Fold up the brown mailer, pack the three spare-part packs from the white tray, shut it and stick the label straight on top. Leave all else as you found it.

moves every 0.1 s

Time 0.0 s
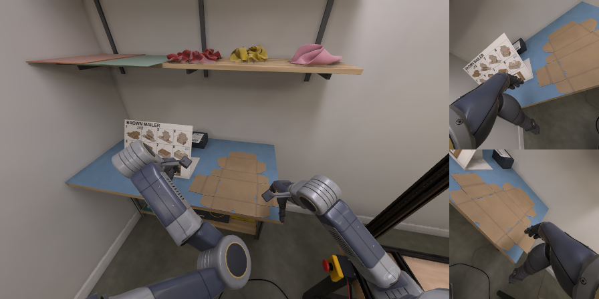C537 R548623330500600500496500600096t515488623i521606624m504606625r487607622l472604602e599617264 L453607342500600500503500400096t515512623i521394624m504394625r487393622l472396602e499599278 E498537

R499499499 L499500499
E491499
E468498
E435496
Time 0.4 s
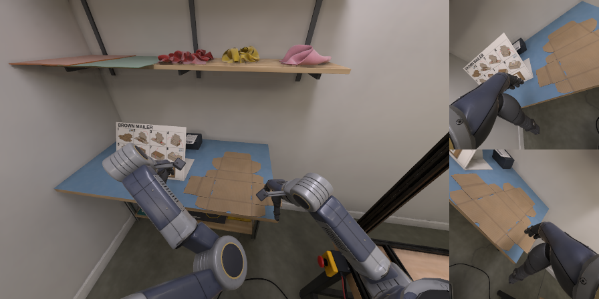C536 R540623333500600500489500599096t515488623i521606624m504606625r487607622l472604602e596617271 L445607338500600500511500401096t515512623i521394624m504394625r487393622l472396602e496599277 E493536

E403494
E378492
E366491
E368491
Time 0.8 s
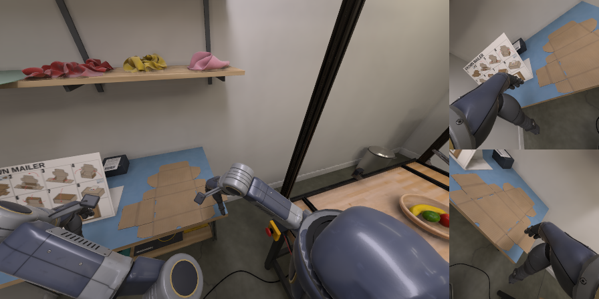C534 R483624339500600500441500581096t515488623i521606624m504606625r487607622l472604602e562618313 L397608296500600500559500419096t515512623i521394624m504394625r487393622l472396602e471600268 E464535

E385492
E413494
hold
hold
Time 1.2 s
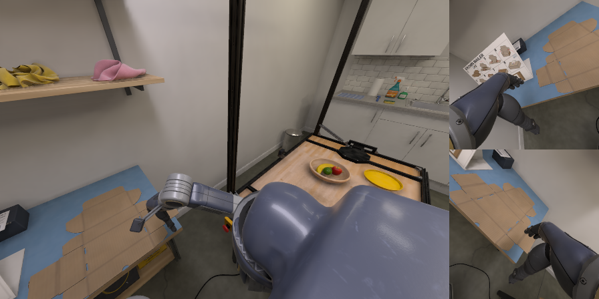C533 R444624326500600500416500555096t515488623i521606624m504606625r487607622l472604602e527619329 L379608255500600500583500445096t515512623i521394624m504394625r487393622l472396602e459601256 E443533

hold
hold
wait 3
E502500
E518504
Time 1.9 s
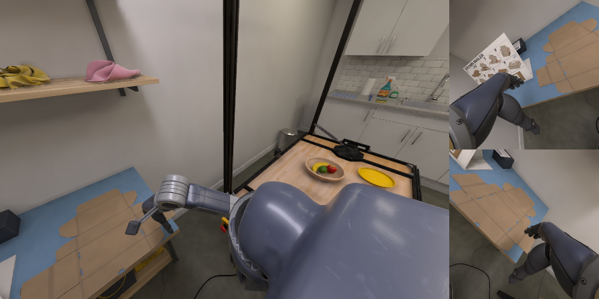C533 R443624325500600500416500554096t515488623i521606624m504606625r487607622l472604602e526619330 L379608254500600500584500446096t515512623i521394624m504394625r487393622l472396602e458601255 E442533

E547510
E582517
E612523
E632527
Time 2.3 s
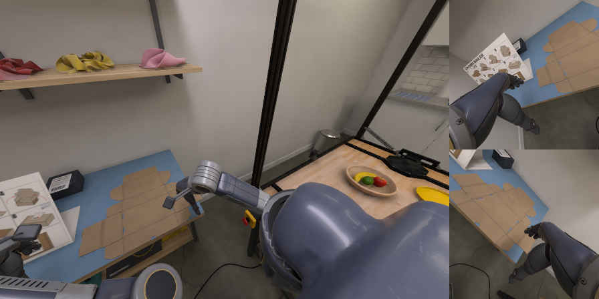C536 R473623337500600500435500576096t515488623i521606624m504606625r487607622l472604602e554617318 L392607288500600500565500424096t515512623i521394624m504394625r487393622l472396602e468599266 E459536

E638529
E630527
E609523
E576516
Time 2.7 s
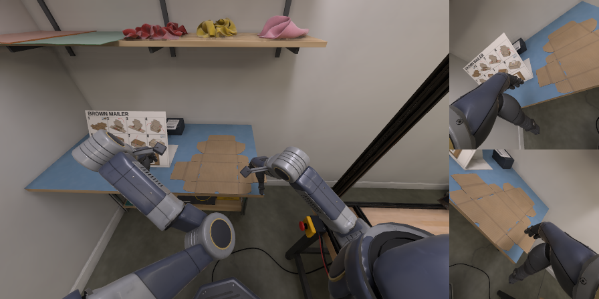C543 R537620335500600500486500599096t515488623i521606624m504606625r487607622l472604602e595615275 L442604338500600500514500401096t515512623i521394624m504394625r487393622l472396602e494597278 E492543

hold
hold
hold
hold
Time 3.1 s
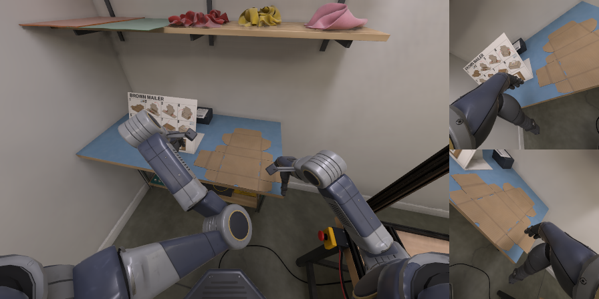C545 R552619329500600500500500600096t515488623i521606624m504606625r487607622l472604602e600614262 L458604345500600500499500400096t515512623i521394624m504394625r487393622l472396602e501596279 E500545

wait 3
L499499499
L500498500501501500500
L501496503502501501500e496503502
L502494506503502502500e494506503
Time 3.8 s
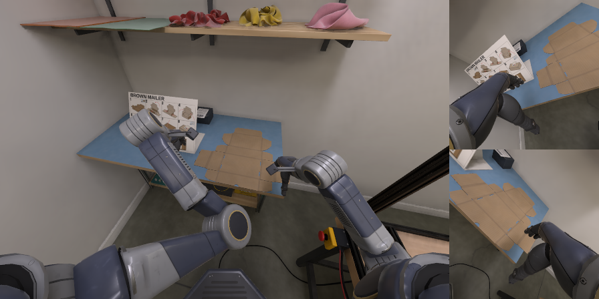C545 R552619329500600500500500600096t515488623i521606624m504606625r487607622l472604602e600614262 L458602347498600502498502400096t515512623i521394624m504394625r487393622l472396602e501596279 E500545

L503493509503504503500e492508504
L506491511504505504500e489510504
L508491512505506504500e487512504
L511491513505508505500e485514505
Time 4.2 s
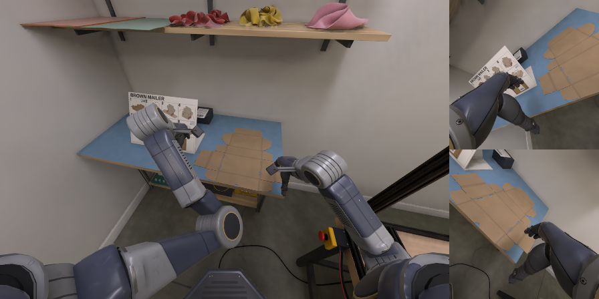C545 R552619329500600500500500600096t515488623i521606624m504606625r487607622l472604602e600614262 L462599352493599508489507401096t515512623i521394624m504394625r487393622l472396602e496601281 E500545

L514491514505509505500e482515506
L516491514505508504500e480515506
L516488513506507502500e478513508
L515483513507505500500e476510512
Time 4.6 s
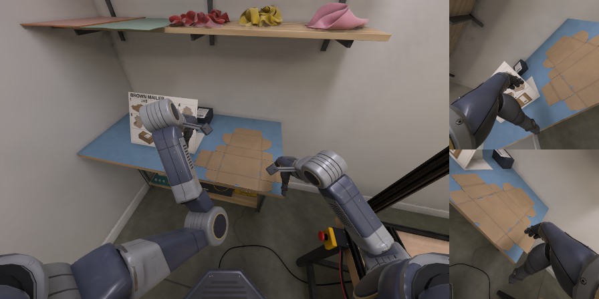C545 R552619329500600500500500600096t515488623i521606624m504606625r487607622l472604602e600614262 L469594359489598517477514404096t515512623i521394624m504394625r487393622l472396602e488607284 E500545

L512477512508503497500e474506516
L510471511509502495500e471503518
L510471509509501494500e469501518
L510475506507501494500e467500518
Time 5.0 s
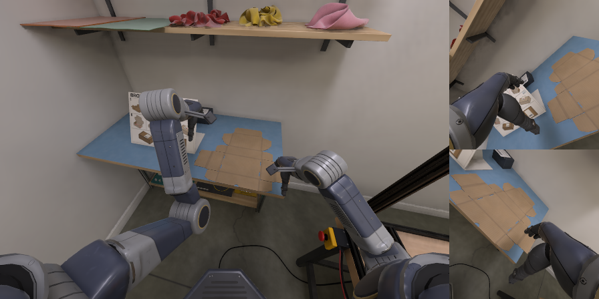C545 R552619329500600500500500600096t515488623i521606624m504606625r487607622l472604602e600614262 L475582365495595529476528407096t515512623i521394624m504394625r487393622l472396602e476608292 E500545

L510480503505501494500e464499517
L510486501503501495500e462498515
L508493499500502496500e460498513
L505500497498501497500e459497510
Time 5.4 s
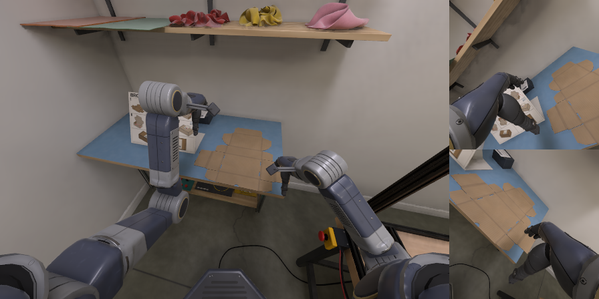C545 R552619329500600500500500600096t515488623i521606624m504606625r487607622l472604602e600614262 L479577365502595531476531408096t515512623i521394624m504394625r487393622l472396602e459607298 E500545

L501508496496500498500e457497507
L497516495494499499500e456498503
L493523494492499500500e457498500
L490528493490498501500e458497497
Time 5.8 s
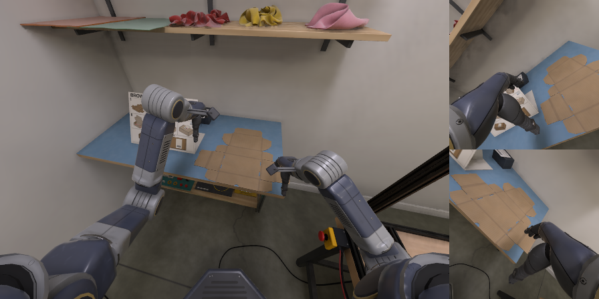C545 R552619329500600500500500600096t515488623i521606624m504606625r487607622l472604602e601614261 L478586363501598522478521405096t515512623i521394624m504394625r487393622l472396602e440606300 E500545

L487532491488497501500e460496495
L485534489487496500500e463497492
L484535487487495500500e466497491
L483534486487494501500e469496490
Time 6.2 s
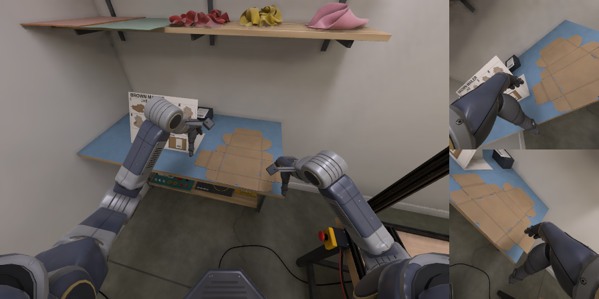C545 R552619329500600500500500600096t515488623i521606624m504606625r487607622l472604602e601614261 L471602358499600502485502401096t515512623i521394624m504394625r487393622l472396602e424605297 E500545

L482533485488494501500e472496489
L483530484488494500500e475497489
L484527484489494500500e479497490
L486523486490495500500e483497491
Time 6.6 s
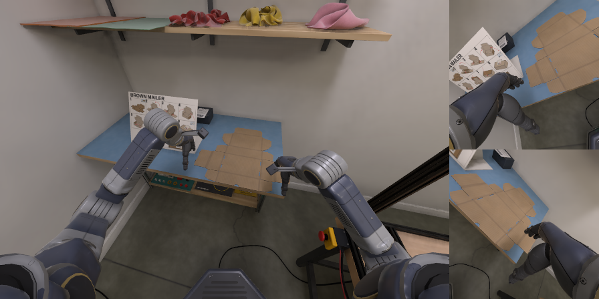C545 R552619329500600500500500600096t515488623i521606624m504606625r487607622l472604602e601614262 L464615350499599485494485401096t515512623i521394624m504394625r487393622l472396602e413604292 E500545

L488519488492496500500e486497492
L490515489494496501500e490498494
L493510492495497501500e493498496
L497505495497498500500e496498498
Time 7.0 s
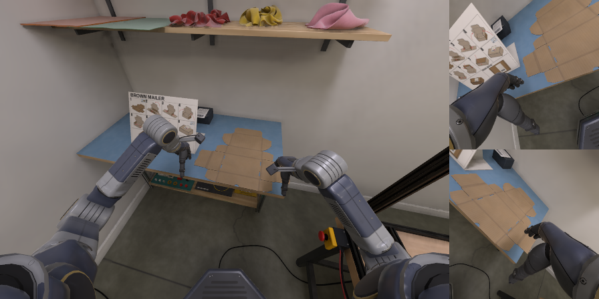C545 R552619329500600500500500600096t515488623i521606624m504606625r487607622l472604602e601614262 L460621346500597476499476403096t515512623i521394624m504394625r487393622l472396602e408603289 E500545

hold
L500500499
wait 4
L499499498
hold
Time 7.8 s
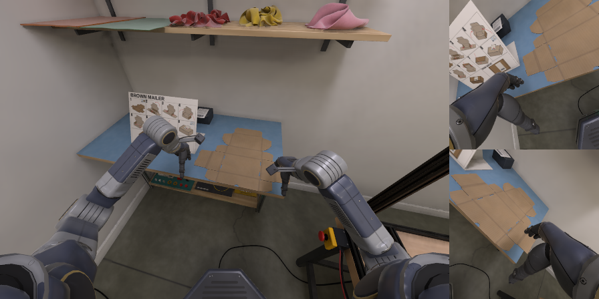C545 R552620329500600500500500600096t515488623i521606624m504606625r487607622l472604602e601614261 L460621346500597476500476403096t515512623i521394624m504394625r487393622l472396602e407603289 E500545

hold
hold
B503502497
L500499499 B512508486
B525516471
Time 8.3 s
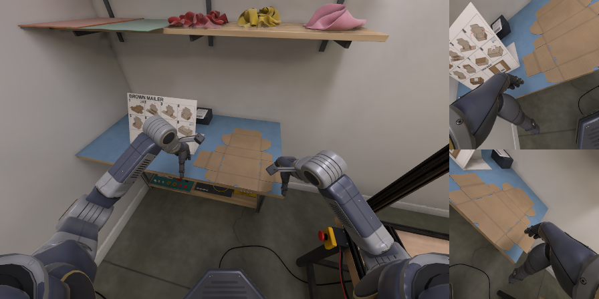C545 R552619330499600500500500600096t515488623i521606624m504606625r487607622l472604602e600614263 L460621347500597476500476403096t515512623i521394624m504394625r487393622l472396602e407603290 E500545

B536523458
B543527451
B545528449
B541526453
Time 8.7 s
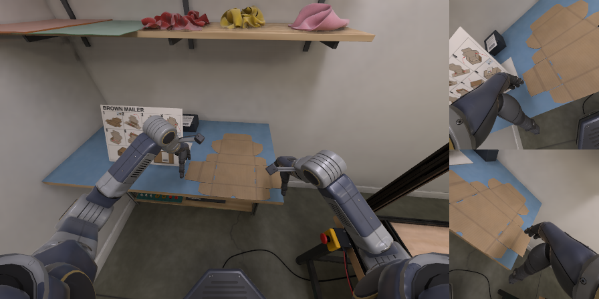C545 R552620329500600500500500600096t515488623i521606624m504606625r487607622l472604602e601614261 L460621346500597476500476403096t515512623i521394624m504394625r487393622l472396602e408603288 E500545

B532520463
B519512478
hold
hold
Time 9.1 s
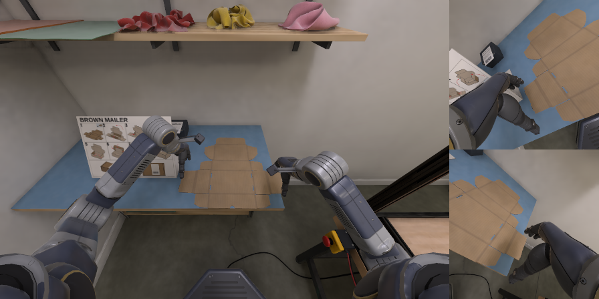C545 R553620328500600500500500600096t515488623i521606624m504606625r487607622l472604602e601614259 L460621345500597475500475403096t515512623i521394624m504394625r487393622l472396602e408603287 E500545

hold
hold
hold
hold
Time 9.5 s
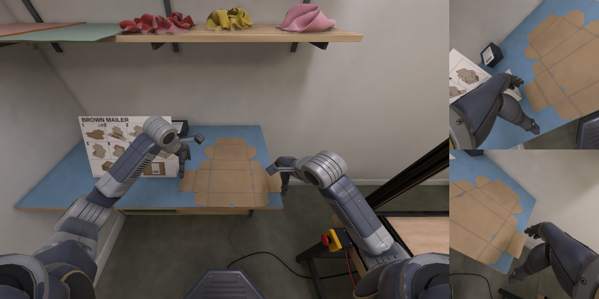C545 R552620329500600500500500600096t515488623i521606624m504606625r487607622l472604602e601614262 L460621346500597476500476403096t515512623i521394624m504394625r487393622l472396602e407603289 E500545

hold
hold
hold
hold
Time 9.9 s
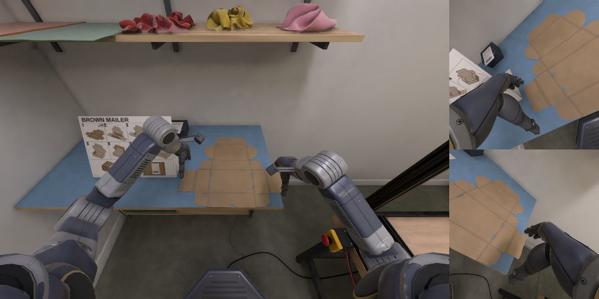C545 R552619329500600500500500600096t515488623i521606624m504606625r487607622l472604602e601614262 L460621346500597476500476403096t515512623i521394624m504394625r487393622l472396602e407603289 E500545

hold
Li499500500m500513500r500505501
Li497500500m500539491r500528499l501515506
Li495500500m501556468r501560478l505546502
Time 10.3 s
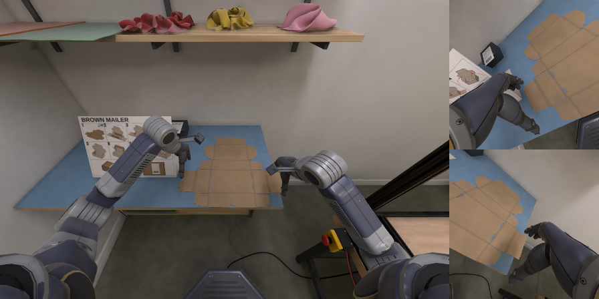C545 R552620329500600500500500600096t515488623i521606624m504606625r487607622l472604602e601614261 L460621346500597476500476403095t515512623i520394624m504411624r487403623l472399604e407603289 E500545

Li495500500m502546454r502558452l507563477
Lm502522460r504533448l506547454
Ll503518458
Ll500500480
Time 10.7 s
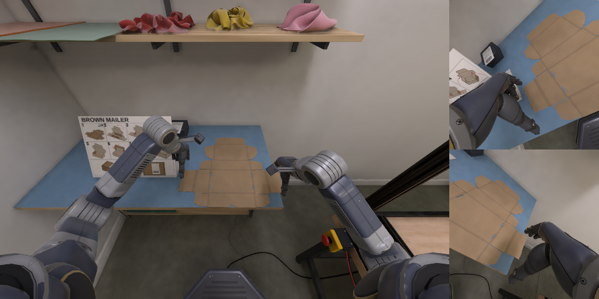C545 R552620329500600500500500600096t515488623i521606624m504606625r487607622l472604602e601614261 L460621346500597476500476403072t515512623i515395624m506456576r490460569l479463566e407603289 E500545

Ll501500496
Lr500500499l501500498
Ri499500500m500490500r500497501
Ri497500500m500466493r500476499l501488505 Ll500499498
Ri495500500m501445471r501442481l505457504
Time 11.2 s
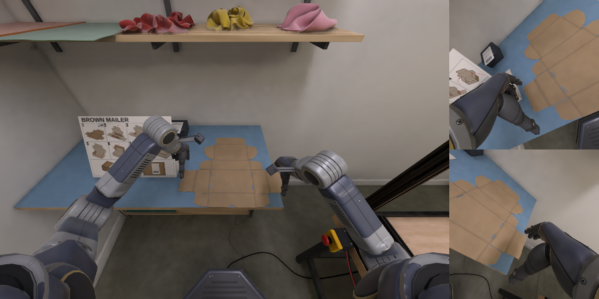C545 R552620329500600500500500600096t515488623i520606624m504592625r487599623l472602604e601614261 L460621346500597476500476403072t515512623i515395624m506456574r490460566l479461561e407603289 E500545

Ri495500500m502451457r502440455l507437480
Rm502474462r502463451l505450456
Rm501492480r501489468l503479458
Rm500498493r501499489
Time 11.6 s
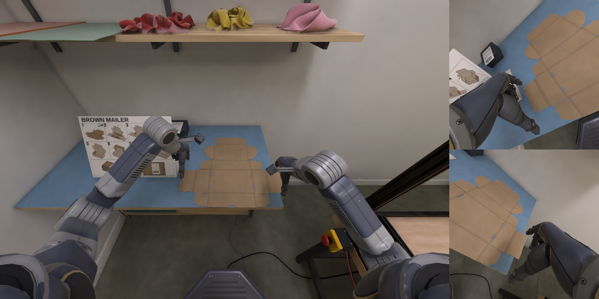C545 R552620329500600500500500600072t515488623i515605624m506544580r489540573l478537568e601614261 L460621346500597476500476403072t515512623i515395624m506456574r490460566l479461560e407603289 E500545

Rm500500495l500502493
R500501502500501500500t500504501i500491502m500500496r500501495l500501496 L500501501t500496501i500510502
R498509517497507501500t500512501i500483499 L500509509t500488501i500517499
R497519533494514502500t500512501i500484497 L500517517i500516497
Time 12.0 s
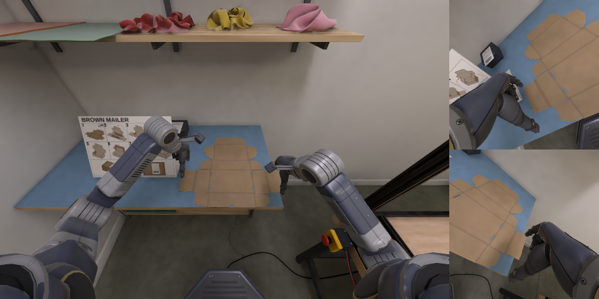C545 R552621333499600498505502600062t515493624i515596625m506544575r490540567l478539560e600614265 L460623348500597476500476403062t515507624i515405625m506456574r490460566l479461560e408603289 E500545

R496524541492517502500t500512499i500488490r500500499 L499522521500501500500t500488499i500512489
R496524542492518502500t500510493i501488484e486491534 L499522522t500490494i501512484
R497523540493518501500t500512486i501489487e485489533 L500521521t500487486i501510487
R498523540494517501500t500511484i501491493e482489532 L500521520t500489484i501509493
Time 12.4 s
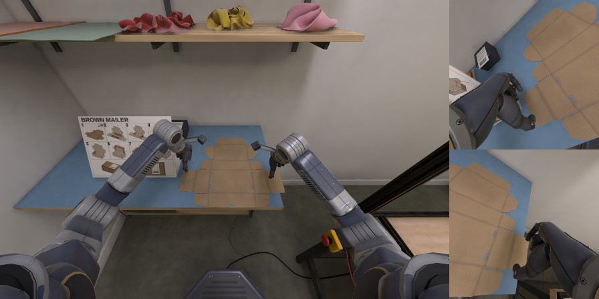C545 R551632350494599486530515594036t516509618i516577609m506543575r490540566l479539560e593610279 L460633357499597475499475403037t516491618i516423609m506456574r490460566l479461560e411604290 E500545

R498526540494517502500t501511488i500498498e480490530 L500524521501501500500t501489488i501503499
R500530538494516502500t500505495i500497500 L499529521t499498499i500503499l500500499
R505539529496510501500t500503498 L499538518t500491500i502510497m500500498r500500498l500500498
R508543519499505500500i500499500 L500542514t500498498i500501500m500501500r500500499l501500500
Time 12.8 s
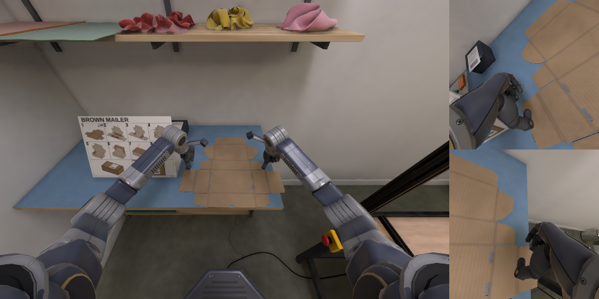C545 R551646366488597479549524584024t516518607i517573608m506543575r490540566l479539560e585607289 L460646367499597475498475403024t515482609i517429607m506456574r490460566l478461559e415606291 E500545

R507528508t501507499i501494498m500500498r500500498l500500498 L501527507t501500497
R503509502t500501500i500498499m500500499r501500500l501500500 Lt501501498m500500501r500500501l500500501
Rt501505499i501494498m500500498r500500498l501500499 Lt501499500
Rt500499500i499503501m500500501r500500501l500500501
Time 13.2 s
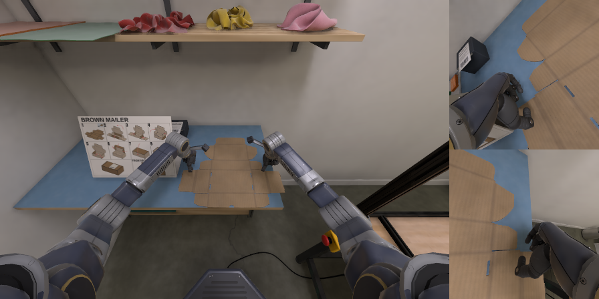C545 R552653369488597479550524583019t516522606i517569606m506543573r490540565l479539559e584609289 L460653369499597476498476403023t517480606i517428607m506457574r490460566l479461560e416608290 E500545

hold
Ri499504501
R500504498 L500505499e499498501
R500513497 L500513498
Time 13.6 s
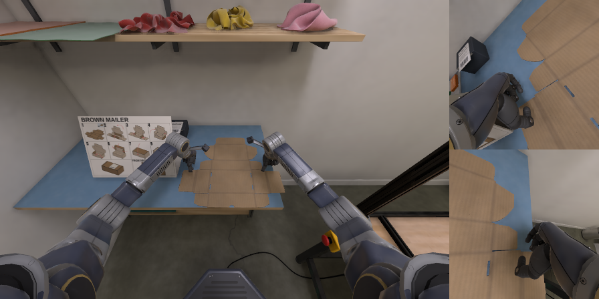C545 R552654368488597479550524583021t516522606i517572607m506543574r490540566l478539560e584609288 L460654369499597476498476403022t517479607i517428607m506456574r490460566l478461560e416607290 E500545

R500518497 L500517498
R500516498 L500516498
R500510499 L500510499
L500505499
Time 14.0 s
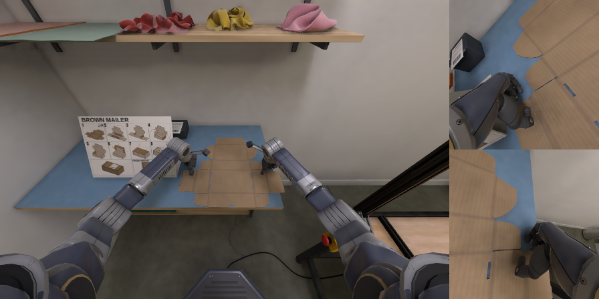C545 R553659369488597480550523583020t516522606i517570606m506543574r490540566l478539560e583611287 L460660369499597477498477403021t517479607i517429606m506456574r490460566l478461560e417609290 E500545

R499506498i499502503
Ri499503503 Li500499502
L500504498
R497505496498500501500i499504504e501499501 L500504496i499498503
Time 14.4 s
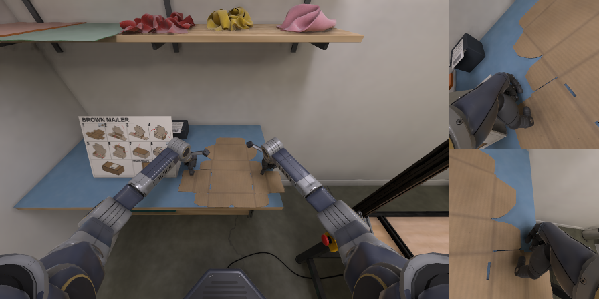C545 R553659369488598481551522583020t516522606i517570606m506543574r490540566l478539560e583611287 L460660370500597477498477403021t517479607i517430606m506456574r490460566l478461560e417609290 E500545

R494505493i499505504 L500503493i499497503
R492504491 L500503491
R490505489 L500503490
R489505486 L499504487
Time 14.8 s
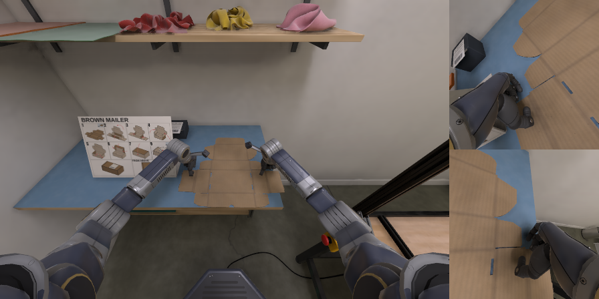C545 R550659367488598482551522583023t516522606i516577608m506543574r490540566l478539560e583611286 L460659367499597478498478403023t517479607i516425608m506456574r490460566l478461560e416610288 E500545

R487506482i500497502 L497504482i500502501
R488506477i500496502 L494504477i500503501
R489506472i500495502 L492504473
R489506470497499501500i500494501 L491504470i500503501e491510478
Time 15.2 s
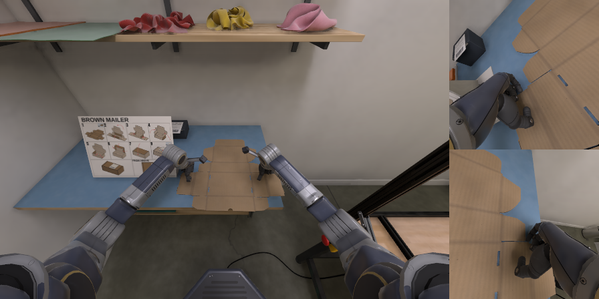C545 R547658359488598482551521584023t516521606i516575609m506543574r490540566l478539560e583615282 L458659358500598478498478402023t517479607i516426608m506456574r490460566l478461560e413614281 E500545

R489506469 L490504469i500503501e491510477
R489506469i500494501 L490504469
R490506470i500495500e501509485 L491504469497499500500
R491505472497499500500 L492504472i500502500
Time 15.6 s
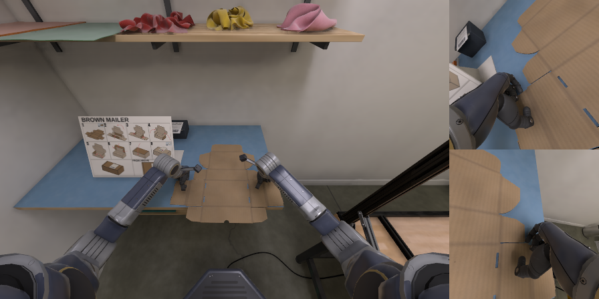C545 R543659348488598482550522584021t516522606i517571608m506543574r490540566l478539560e584620275 L454659347500597478499478403022t517479607i516428608m506456574r490460566l478461560e410619270 E500545

R492505476i500497500 L493504477
R497499487 L495498487i500502500
R505489500 L497487500
R509484507 L499483507
